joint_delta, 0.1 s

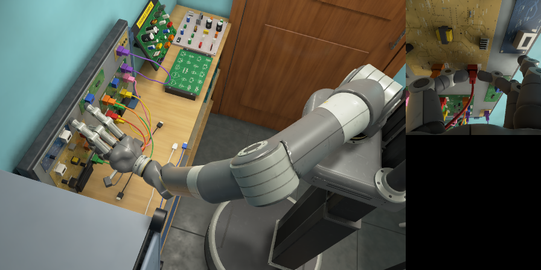R joints -61 79 -33 101 83 -74 33, 740 207 1099, 98 -17 5, -5 0 100, 16, tips 0 -22 157, 30 97 175, 0 17 160, -30 97 175. Torso joints 988. Base. Camera 342 651 1946, 8 -56 -83, -95 -31 11

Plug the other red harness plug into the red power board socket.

R500500500500500500500517t500491501i500520488m500508500r500517490 B500500500
